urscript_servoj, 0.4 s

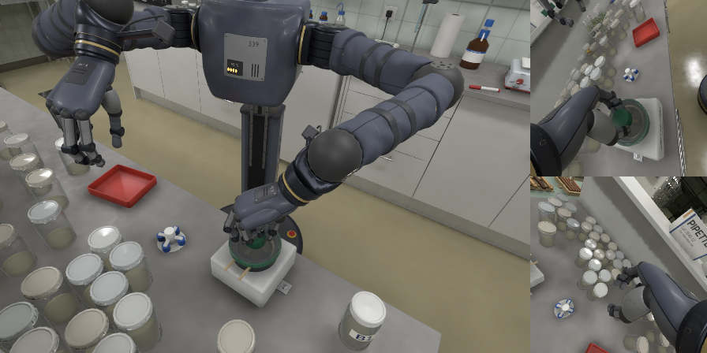R joints 94 25 -71 91 -120 94 -120, 610 -71 252, 0 0 -100, 100 0 0, 37, tips 15 21 124, 23 73 125, 6 73 125, -10 40 66, -22 39 60. L joints 94 46 -97 81 120 -59 -49, 589 182 109, 0 1 -100, -25 97 1, 29, tips 17 -24 124, 26 -68 125, 6 -68 124, -10 -41 57, -21 -40 52. Torso joints 721. Base. Camera 931 272 535, -76 -18 -63, -27 96 5
servoj([1.6338, 0.4350, -1.2385, 1.5908, -2.0924, 1.6340, -2.0917]) # right
rq_move(156) # right
set_thumb([0.015, 0.021, 0.124]) # right
set_index([0.023, 0.073, 0.125]) # right
set_middle([0.006, 0.073, 0.125]) # right
set_ring([-0.010, 0.040, 0.066]) # right
set_little([-0.022, 0.039, 0.060]) # right
servoj([1.6381, 0.7978, -1.6983, 1.4188, 2.0939, -1.0343, -0.8468]) # left
rq_move(178) # left
set_thumb([0.017, -0.024, 0.124]) # left
set_index([0.026, -0.068, 0.125]) # left
set_middle([0.006, -0.068, 0.124]) # left
set_ring([-0.010, -0.041, 0.057]) # left
set_little([-0.021, -0.040, 0.052]) # left
set_torso([0.721])
set_base([0.000, 0.000, 0.0000])

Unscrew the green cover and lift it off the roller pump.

servoj([1.6338, 0.4358, -1.2382, 1.5921, -2.0926, 1.6344, -2.0916]) # right
set_middle([0.006, 0.074, 0.125]) # right
set_ring([-0.010, 0.040, 0.065]) # right
set_little([-0.021, 0.039, 0.060]) # right
servoj([1.8545, 0.8545, -1.9832, 1.7100, 1.6349, -0.7199, 0.1549]) # left
rq_move(217) # left
set_thumb([0.024, -0.068, 0.104]) # left
set_index([0.021, -0.047, 0.117]) # left
set_middle([0.006, -0.049, 0.116]) # left
set_ring([-0.010, -0.042, 0.056]) # left
set_little([-0.021, -0.041, 0.051]) # left
set_base([0.000, 0.000, 0.0005])
